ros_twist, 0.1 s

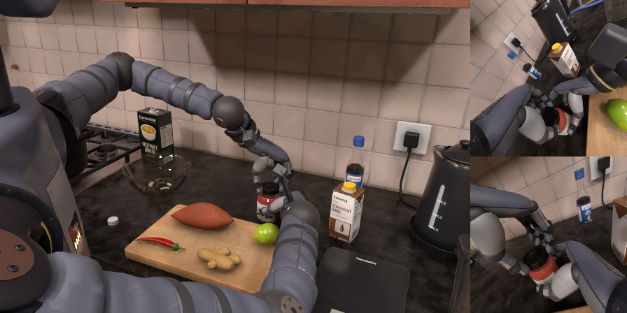R 541 290 34, -36 77 -53, 91 42 0, 52, tips 16 13 125, 24 80 125, 6 81 126, -10 43 56, -22 42 51. L 540 285 93, 0 1 -100, -100 5 0, 41, tips 15 -17 124, 21 -71 126, 4 -75 125, -13 -69 122, -28 -69 109. Camera 196 -504 541, 28 88 -39, 95 -30 0

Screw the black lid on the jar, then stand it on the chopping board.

right_twist: {linear: {x: 0.000, y: 0.000, z: 0.000}, angular: {x: 0.00, y: 0.00, z: 0.00}}
right_gripper: {position: 0.037}
right_thumb: {thumb_x: 0.000, thumb_y: 0.000, thumb_z: 0.000}
right_index: {index_x: 0.000, index_y: 0.000, index_z: 0.000}
right_middle: {middle_x: 0.000, middle_y: 0.000, middle_z: 0.000}
right_ring: {ring_x: 0.000, ring_y: 0.000, ring_z: 0.000}
right_little: {little_x: 0.000, little_y: 0.000, little_z: 0.000}
left_twist: {linear: {x: -0.024, y: 0.003, z: 0.000}, angular: {x: -0.01, y: -0.01, z: -1.42}}
left_gripper: {position: 0.026}
left_thumb: {thumb_x: 0.000, thumb_y: 0.000, thumb_z: 0.000}
left_index: {index_x: 0.000, index_y: 0.000, index_z: 0.000}
left_middle: {middle_x: 0.000, middle_y: 0.000, middle_z: 0.000}
left_ring: {ring_x: 0.000, ring_y: 0.000, ring_z: 0.000}
left_little: {little_x: 0.000, little_y: 0.000, little_z: 0.000}
